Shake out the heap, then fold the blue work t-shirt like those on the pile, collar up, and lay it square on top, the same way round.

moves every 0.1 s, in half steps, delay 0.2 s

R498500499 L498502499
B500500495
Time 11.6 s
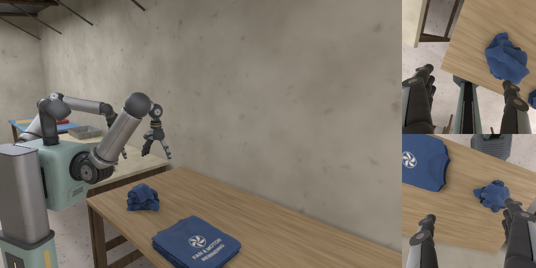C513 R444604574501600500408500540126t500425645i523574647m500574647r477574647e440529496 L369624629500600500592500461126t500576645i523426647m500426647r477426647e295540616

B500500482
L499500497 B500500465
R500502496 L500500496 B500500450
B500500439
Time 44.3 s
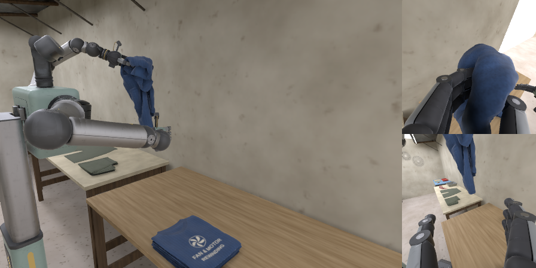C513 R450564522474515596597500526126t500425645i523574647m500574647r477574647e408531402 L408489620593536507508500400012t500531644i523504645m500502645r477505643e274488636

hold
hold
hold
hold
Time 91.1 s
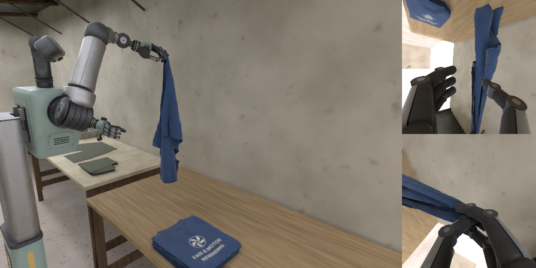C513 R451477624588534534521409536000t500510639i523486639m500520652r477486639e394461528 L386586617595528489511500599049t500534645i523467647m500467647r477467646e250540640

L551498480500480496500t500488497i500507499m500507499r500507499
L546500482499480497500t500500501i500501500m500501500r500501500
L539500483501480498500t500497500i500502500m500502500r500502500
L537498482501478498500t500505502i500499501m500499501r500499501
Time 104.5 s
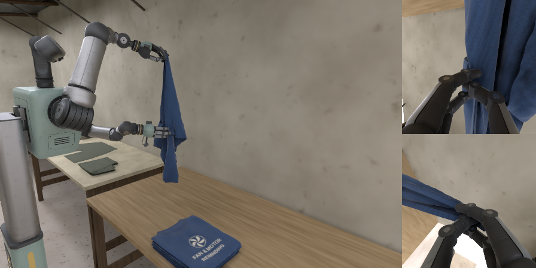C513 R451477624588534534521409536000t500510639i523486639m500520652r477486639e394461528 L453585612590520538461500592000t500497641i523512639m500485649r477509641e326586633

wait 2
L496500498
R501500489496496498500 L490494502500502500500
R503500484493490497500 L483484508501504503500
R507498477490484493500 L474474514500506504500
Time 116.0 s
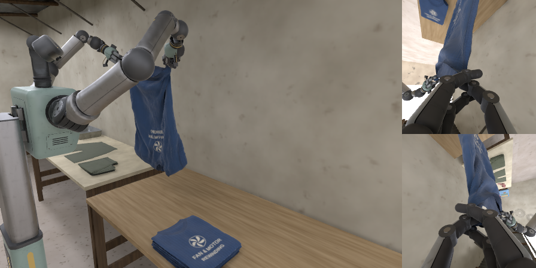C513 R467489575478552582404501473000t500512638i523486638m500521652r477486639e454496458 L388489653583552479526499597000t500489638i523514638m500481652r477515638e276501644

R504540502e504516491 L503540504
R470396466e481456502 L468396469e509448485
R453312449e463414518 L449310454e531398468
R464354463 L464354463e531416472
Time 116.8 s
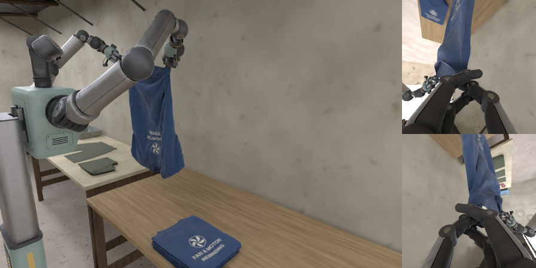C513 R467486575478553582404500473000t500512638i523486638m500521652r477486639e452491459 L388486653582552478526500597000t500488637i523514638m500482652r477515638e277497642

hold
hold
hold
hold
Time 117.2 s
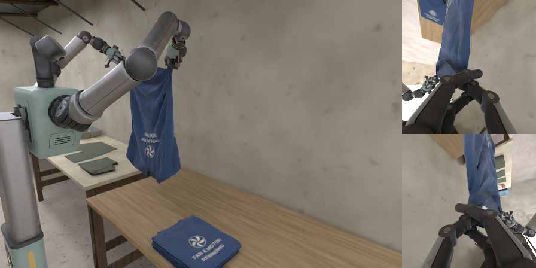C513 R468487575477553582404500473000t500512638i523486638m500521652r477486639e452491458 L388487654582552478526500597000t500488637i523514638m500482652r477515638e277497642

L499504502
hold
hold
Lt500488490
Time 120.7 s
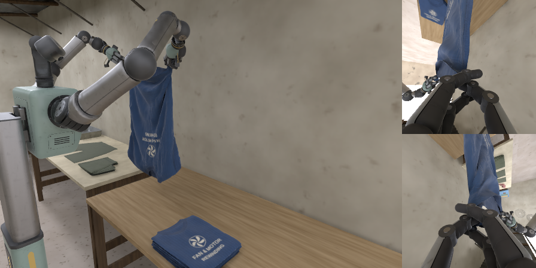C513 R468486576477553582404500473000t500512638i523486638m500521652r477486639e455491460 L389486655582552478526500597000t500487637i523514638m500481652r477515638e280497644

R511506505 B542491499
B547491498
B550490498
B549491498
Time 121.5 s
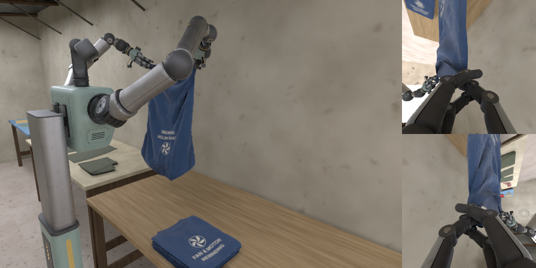C513 R502487597478553582403500474000t500512638i523486638m500521652r477486639e487491481 L423487677582552477527500596000t500488637i523514638m500481652r477515638e313497667

B522496499
B511498500
hold
hold
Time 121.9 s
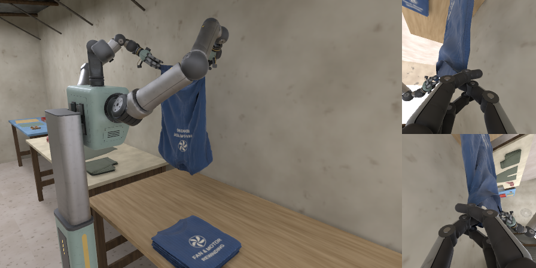C513 R513487604478553582403500475000t500511638i523486638m500521652r477486639e495491486 L434487683582553477527500596000t500487637i523514638m500481652r477515638e322497673

hold
hold
hold
hold
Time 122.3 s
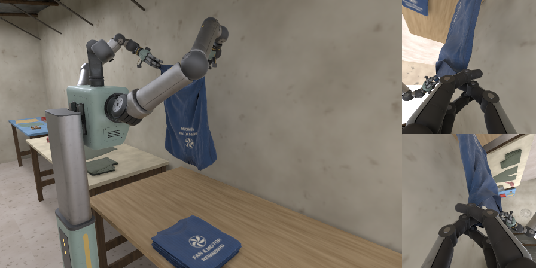C513 R511486603478553582403500474000t500512638i523486638m500521652r477486639e495491487 L432486683582552477527500596000t500488637i523514638m500482652r477515638e322497673

hold
hold
hold
hold
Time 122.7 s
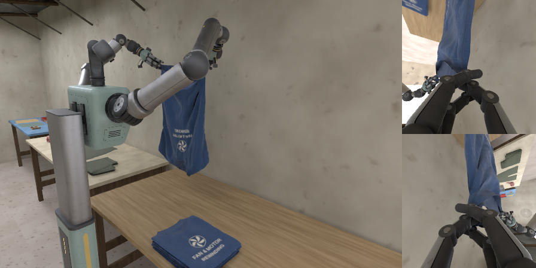C513 R512487604478553582403500474000t500512638i523486638m500521652r477486639e495491487 L434487683582552477527500596000t500487637i523514638m500481652r477515638e322497673

hold
hold
hold
hold
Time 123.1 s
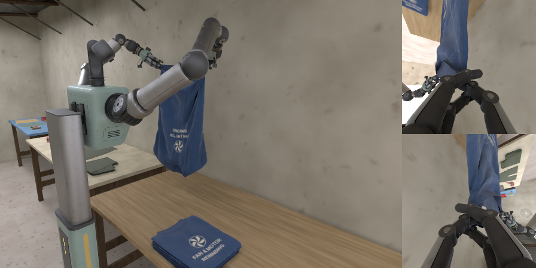C513 R512487604478553582403500475000t500511638i523486638m500521652r477486639e495491487 L433487683582552477527500596000t500487637i523514638m500481652r477515638e322497673

hold
hold
hold
hold
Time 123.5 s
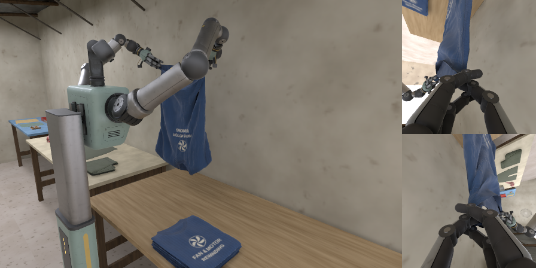C513 R512487604478553582403500474000t500512638i523486638m500521652r477486639e495491487 L433487683582552477527500596000t500488637i523514638m500481652r477515638e322497673

hold
hold
hold
hold
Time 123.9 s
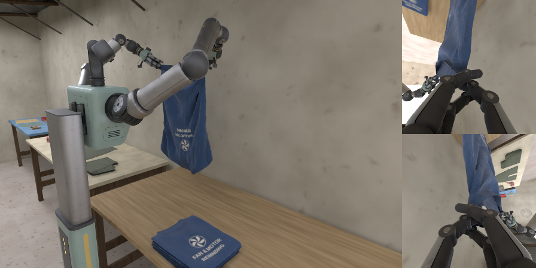C513 R512487604478553582403500474000t500512638i523486638m500521652r477486639e495491487 L433487683582552477527500596000t500487637i523514638m500481652r477515638e322497673

hold
hold
hold
hold
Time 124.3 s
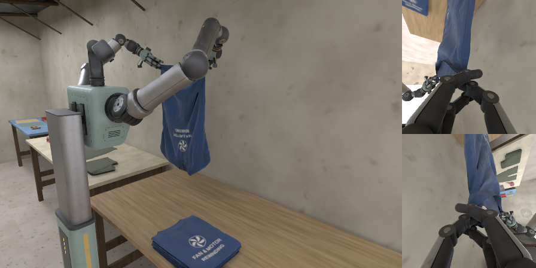C513 R512487604478553582403500474000t500511638i523486638m500521652r477486639e495491487 L433487683582552477527500596000t500487637i523514638m500481652r477515638e322497673

hold
hold
hold
hold
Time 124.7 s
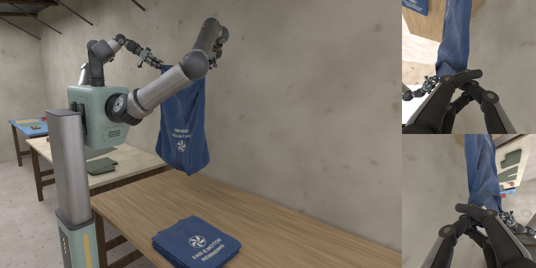C513 R512487604478553582403500474000t500512638i523486638m500521652r477486639e495491487 L433487683582552477527500596000t500488637i523514638m500481652r477515638e322497673

hold
hold
hold
hold
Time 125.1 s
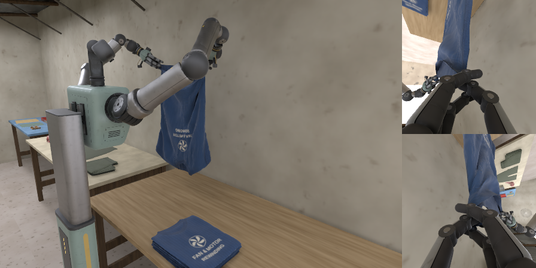C513 R512487604478553582403500474000t500512638i523486638m500521652r477486639e495491487 L433487683582552477527500596000t500487637i523514638m500481652r477515638e322497673

hold
hold
hold
hold
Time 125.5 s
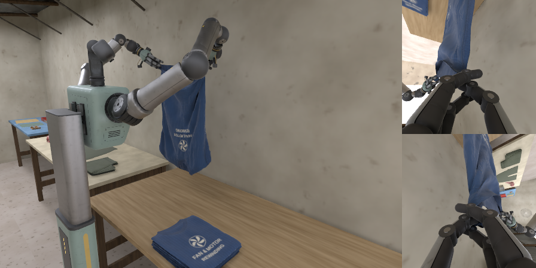C513 R512487604478553582403500474000t500511638i523486638m500521652r477486639e495491487 L433487683582552477527500596000t500487637i523514638m500481652r477515638e322497673

hold
hold
hold
hold
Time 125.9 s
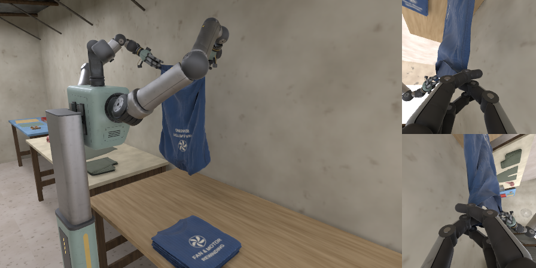C513 R512487604478553582403500474000t500512638i523486638m500521652r477486639e495491487 L433487683582552477527500596000t500488637i523514638m500481652r477515638e322497673

hold
hold
R509500509502504501500 L508502511501496498500
R522502524504508500500 L519502525500492496500
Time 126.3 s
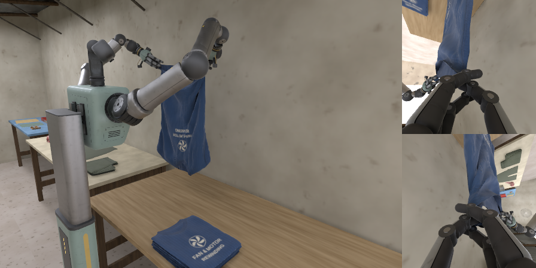C513 R512487604478553582403500474000t500511638i523486638m500521652r477486639e495491487 L433487683582552477527500596000t500487637i523514638m500481652r477515638e322497673

R536506541506512501500 L532504539498488495500
R546508553506514501500 L542508553499484493500
R551512555508516502500 L546512557499482493500
R550514554509518500500 L545514554500482491500
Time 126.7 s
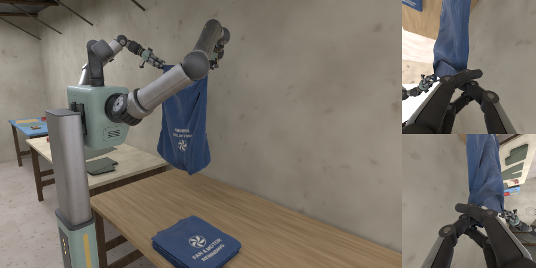C513 R518487610484550585402500481000t500512638i523486638m500521652r477486639e497492492 L439487690585550483520500598000t500488637i523514638m500481652r477515638e325498674

R549516552509518500500 L544514552500480491500
R547518551509518500500 L545516550500480491500
R549522552511520501500e512510530 L547520551500480491500
R548524553509518500500t500513489e509508528 L549524552500480491500
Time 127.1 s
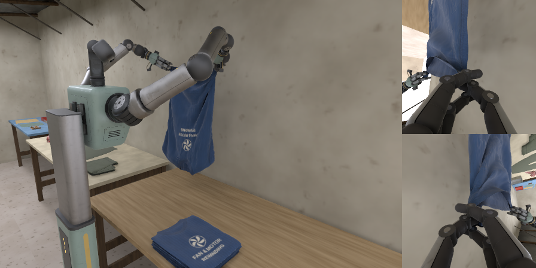C513 R530490622494545589400500493000t500512638i523486638m500521652r477486639e500494499 L450490702589545494506500600000t500487637i523514638m500481652r477515638e331500676

R549526552508516502500 L547526551500482491500
R547528551506514501500 L548528549499484493500e530510507
R548534549507514499500 L548532549501488494500
R544538547505512498500 L547536546503490495500
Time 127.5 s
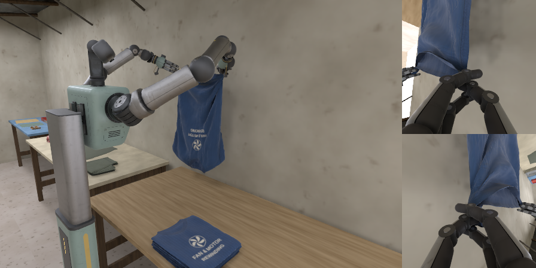C513 R542496634505540591400500506000t500511638i523486638m500521652r477486639e502495507 L461496714591540506493500600000t500487637i523514638m500481652r477515638e337503678

R541542544505512498500 L543544545501488494500
R538546542505512498500 L541548539501488494500
R531556532506512501500 L530556530501488494500
R518566522506510501500 L520566518501488494500
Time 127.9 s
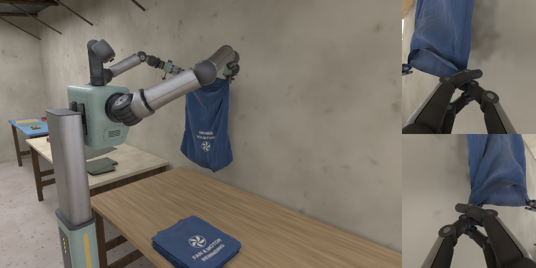C513 R552504645514537592401500515000t500512638i523486638m500521652r477486639e505500515 L472505725592537514485500599000t500487637i523514638m500481652r477515638e345508680

R503572504 L503572504501494498500
R490574489498498499500e509528480 L490574489499502502500
R482576478e508526473 L478574481499504502500e468532507
R476574476498494499500e508528468 L476574476499506502500e463530505
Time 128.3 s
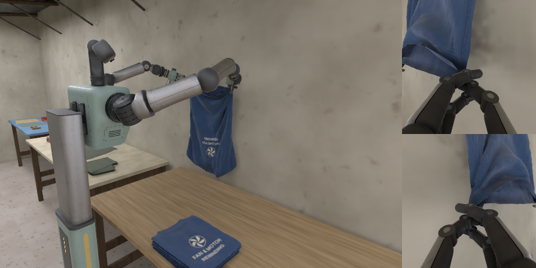C513 R556519649519535592402500520000t500512637i523486638m500521652r477486639e508507514 L475519729591535520479500598000t500487637i523514638m500481652r477515638e343516682

R475572473497494501500 L474570475499506502500
R474570470497494501500 L473572472499506502500
R472572469496494500500 L470572470498506504500
R471566469496492500500 L468566469500508504500
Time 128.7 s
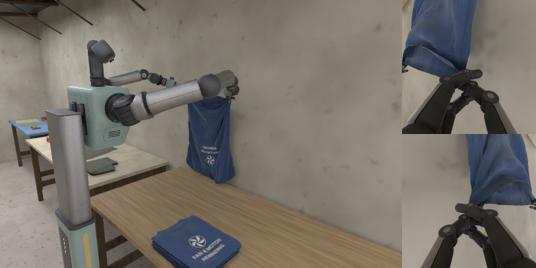C513 R551535644516537592401500517000t500511638i523486638m500521652r477486639e509513507 L471535724592537516483500598000t500486637i523514638m500481652r477515638e334523683

R466564464496492500500 L465566466499508506500
R463562461493492501500 L464562463499508506500
R462560458493492501500 L461560460499508506500
R462558458494492499500e496514465 L460558459499508506500
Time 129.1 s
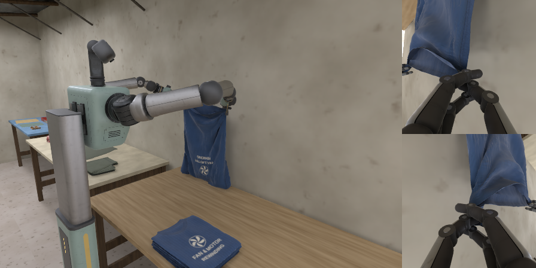C513 R545549637511540591401500512000t500512638i523486638m500521652r477486639e510519499 L464549717591541511488500599000t500487637i523514638m500481652r477515638e326528683

R460556457494492499500e495512464 L458556458499508506500
R457554455496492500500e494518462 L456556457499508506500
R458552454495492502500e493520463 L456554457499508506500
R460550454493492501500e492516465 L457550455500508504500
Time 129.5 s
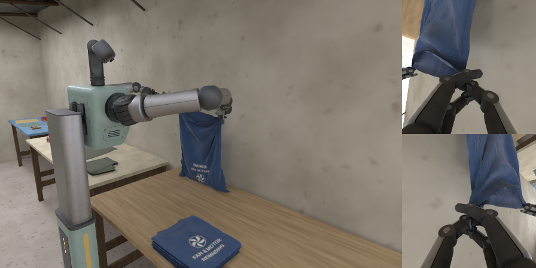C513 R536562629506545589400501506000t500512638i523486638m500521652r477486639e508523491 L455562709589545506493500600000t500487637i523514638m500481652r477515638e317532681

R459550456494492499500e491514467 L457550455500506504500
R457552455496494500500 L457552455499506506500
R457550455496494500500 L457552455499508506500t500490492
R456554453493492501500 L455554455499508506500
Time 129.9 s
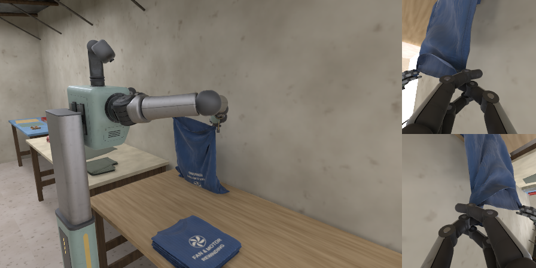C513 R527573619501548588400501501000t500511638i523486638m500521652r477486639e506526483 L446573700588548502498499600000t500485635i523514638m500481652r477515638e309535678

R459552456493492501500 L458552458499508506500
R459554456494492499500 L458554458499506506500
R460554457494494499500 L460554459499506506500
R459554456492494498500 L458554458499506506500
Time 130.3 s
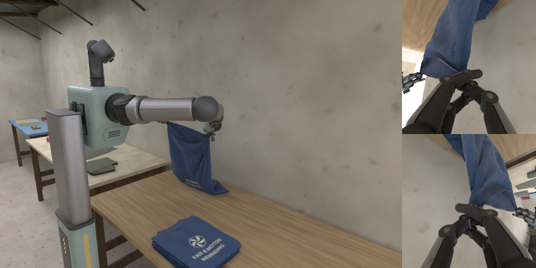C513 R518584610496552585400500496000t500512638i523486638m500521652r477486639e503531475 L437584690585553497504500600000t500486635i523514638m500481652r477515638e302538675

R459554456492496498500 L458554458501504507500
R460554457494496499500 L460552459501504507500
R460554459491496500500 L460554459501504507500
R460556459491496500500 L459556456500504509500
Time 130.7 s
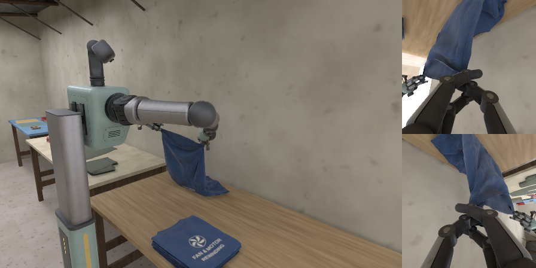C513 R509596601494557582400501492000t500511638i523486638m500521652r477486639e500535470 L428596682582557494507499600000t500485635i523514638m500480652r477515638e296539671

R459556456492494498500 L458556458500504509500
R459556456492494498500 L458556458501504507500
R459554456492496498500 L459554456501504507500
R459552456492496498500 L459554456501504507500t500490493
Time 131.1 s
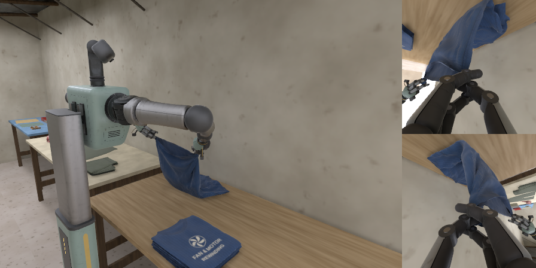C513 R500608592491562578401501488000t500512638i523486638m500521652r477486639e497538465 L419608673578562492510500599000t500485635i523514638m500481652r477515638e291541668

R460552459492496498500 L460554459500504509500
R460554459494496499500 L460554459500504509500
R459556456494496499500 L459556456500506509500
R460552457492496498500 L460552459501504507500
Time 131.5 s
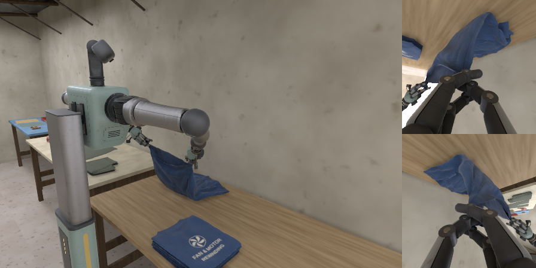C513 R492620584490566574401501486000t500512638i523486638m500521652r477486639e495540462 L411620664574567490514500599000t500486636i523514638m500481652r477515638e288541666

R467542467494496499500 L467542467500502504500
R475530477496496500500 L476530476500502504500t500490492
R487518485 L486518487
R495506496
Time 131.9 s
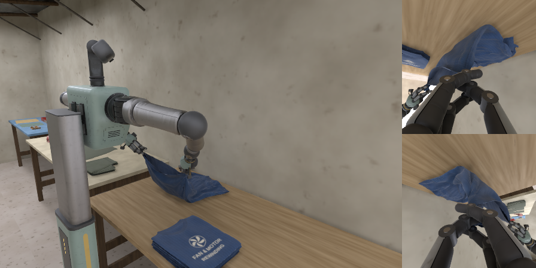C513 R484630576488570571402500483000t500511638i523486638m500521652r477486639e493541460 L403630656570570488516500599000t500485636i523514638m500480652r477515638e287542665

hold
hold
Lt500520509i500482508m500516494r500481508
hold
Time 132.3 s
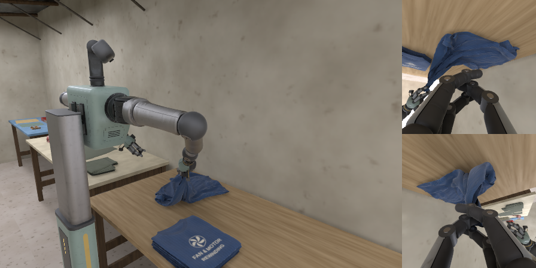C513 R483632575487570570402500482000t500512638i523486638m500521652r477486639e493541460 L402632655570571488517500599000t500486636i523514638m500480652r477515638e286542665

R501500498 L500502500
R503500499 L502502501m500511496
Lt500485492i500509496m500519492r500509496
Lt500502501i500499501m500506498r500499501
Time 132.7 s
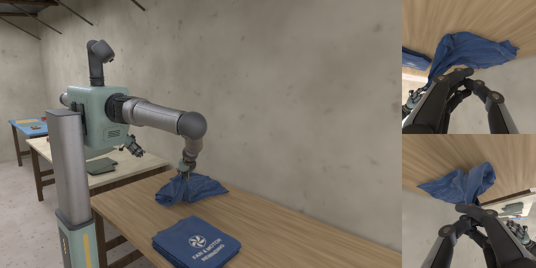C513 R483631575487570570402500482000t500512637i523486638m500521652r477486639e493541460 L402632655570571488517500599000t500502643i523497646m500489649r477497646e287542665

Lt500502500
Lt500504501i500495502m500505498r500495502
Lt500502500
Lt500500499m500505498
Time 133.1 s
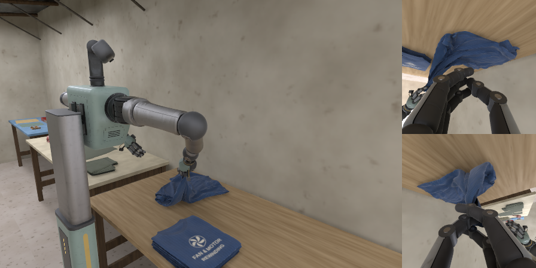C513 R483631575487570570402500482000t500511638i523486638m500521652r477486639e493541460 L402632655570571488517500599000t500505645i523497646m500491649r477498646e287542665

Lt500499499
Lt500498499i500501500m500505498r500501500
hold
hold
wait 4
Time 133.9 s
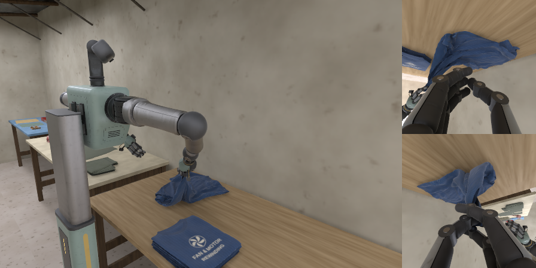C513 R483631575487570570402500482000t500512638i523486638m500521652r477486639e493541460 L402632655570571488517500599000t500506644i523497646m500492648r477497647e287542665

hold
hold
hold
hold
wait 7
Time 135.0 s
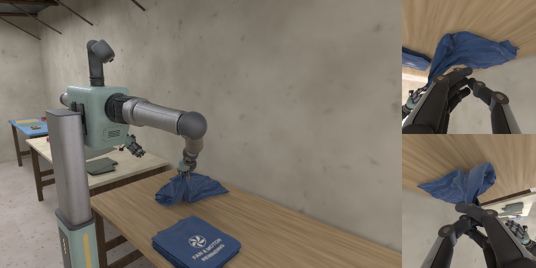C513 R483631575487570570402500482000t500511638i523486638m500521652r477486639e493541460 L402632655570571488517500599000t500506644i523497646m500492648r477497647e287542665

hold
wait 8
Lt500499500
Lm500504498
hold
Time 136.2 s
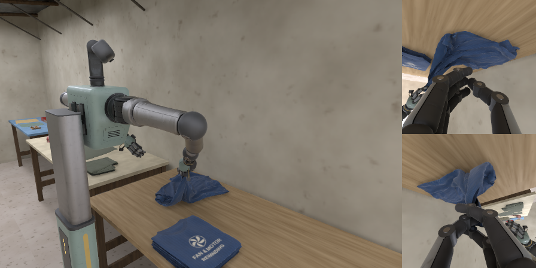C513 R483631575487570570402500482000t500512638i523486638m500521652r477486639e493541460 L402632655570571488517500599000t500506644i523497646m500492648r477497647e287542665

Lt500499499
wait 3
Lt500498499m500505498
Lr500500499
hold
hold
L508506488503504504500t500499500i500499500m500503499r500499501
L519514478506510507500t500510501i500490501m500494499r500489502
L531522468507514512500t500525501i500478501m500483499r500481501e558512541
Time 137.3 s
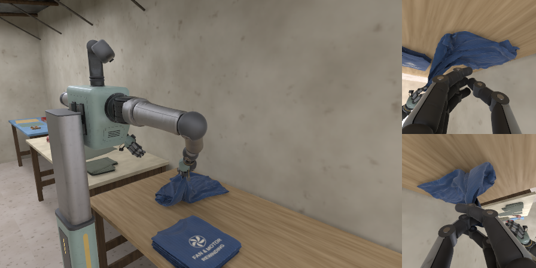C513 R483631575487570570402500482000t500511638i523486638m500521652r477486639e493541460 L403632654569572488518500598000t500506644i523497646m500492648r477497646e288543666

L538530461509516518500t500531500i500474500m500478499r500470500
R500502500 L542532458511518519500m500479500
L541536455511520519500i500485499m500485499
L540536457511520519500t500506500r500493500
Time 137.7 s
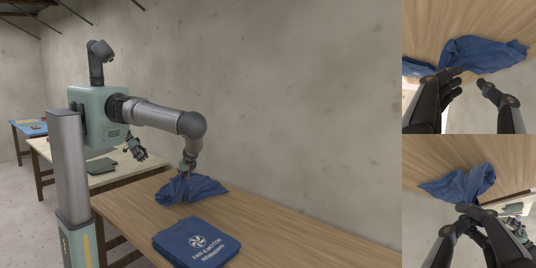C513 R483631575487571570402500482000t500512638i523486638m500521652r477486639e493541460 L411638647559580485530496595042t500531645i523473647m500472647r477471647e303546675

L539538459510520520500r500497500
L537540458510520520500m500499500
L537542460511518519500e624512518
L536544462511518519500
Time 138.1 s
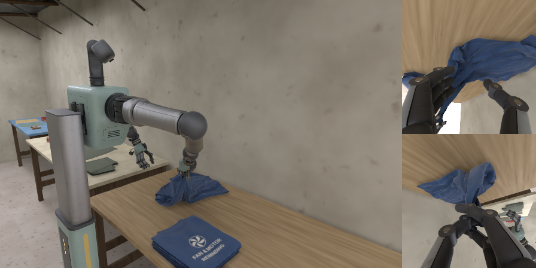C513 R483631575487571570402500482000t500512637i523486638m500521652r477486639e493541460 L420646638544588484545494589056t500537645i523465646m500464646r477465647e327551682

L535544463510520520500
L535548463510518520500
L535550463511514519500
L531550466511510519500
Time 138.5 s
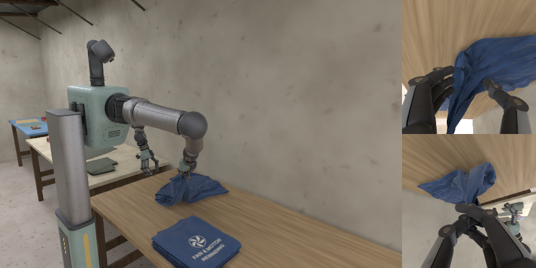C513 R483631575487571570402500482000t500511638i523486638m500521652r477486639e493541460 L428655630529595486558494582056t500537645i523465646m500464647r477465647e354554682

L531552468511510519500
L530554470511510519500
L528556469511510519500
L527558471511510519500
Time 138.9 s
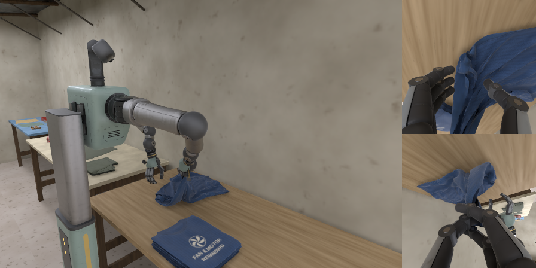C513 R483631575487571570402500482000t500512638i523486638m500521652r477486639e493541460 L435666623515599492564496576056t500538645i523465646m500464647r477465647e377560674

L527556475510510516500
L520546481509508513500e562520447
L513534486507506508500e546512460
L504518491
